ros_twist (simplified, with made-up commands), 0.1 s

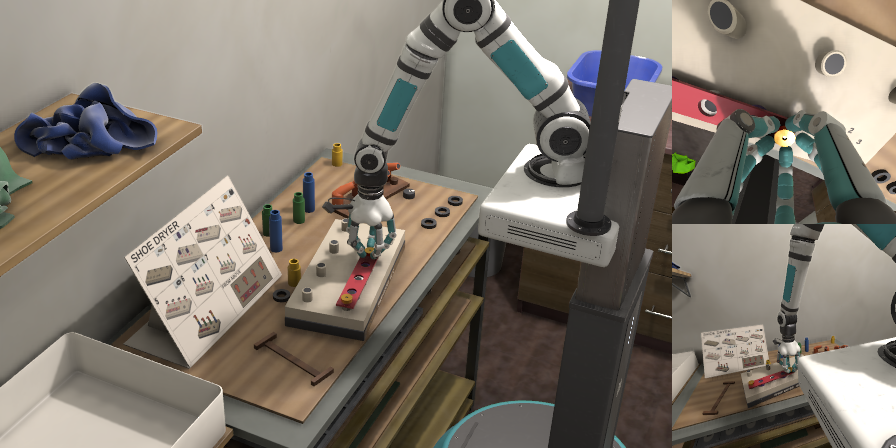R 443 158 99, -1 1 -100, -40 -92 -1, 28, tips 0 -22 146, 19 -9 146, 16 16 146, -11 19 146, -20 -5 146. Base. Camera -365 1903 1370, 39 -75 -53, -89 -46 0

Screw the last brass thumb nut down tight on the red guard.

twist: {linear: {x: 0.004, y: -0.031, z: 0.064}, angular: {x: 0.00, y: 0.00, z: 0.00}}
gripper: {position: 0.035}
thumb: {thumb_x: 0.000, thumb_y: -0.029, thumb_z: -0.001}
index: {index_x: 0.031, index_y: -0.007, index_z: -0.002}
middle: {middle_x: 0.012, middle_y: 0.023, middle_z: -0.001}
ring: {ring_x: -0.023, ring_y: 0.017, ring_z: -0.002}
little: {little_x: -0.038, little_y: -0.010, little_z: -0.003}
cmd_vel: {linear: {x: 0.000, y: 0.000}, angular: {z: 0.00}}
